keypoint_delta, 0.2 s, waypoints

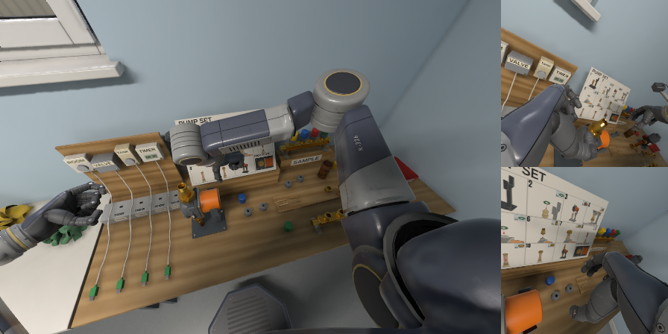R -76 430 356, 0 100 0, 52 0 86, 64, tips 15 7 124, 23 87 126, 6 86 125, -10 40 66, -21 39 60. L -374 387 218, 90 30 31, 33 0 -94, 30, tips 16 -16 107, 16 -78 107, 6 -44 74, -10 -40 66, -22 -39 59. Base. Head -14 49. Camera 787, 0 75 66, 100 0 0

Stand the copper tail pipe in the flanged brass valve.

R530505509502501503497501496t500500500i500500500m500500500r500500500l500501499 L499500500502500495499500504t500500500i500500500m500500500r500500500l500500500 B500500500
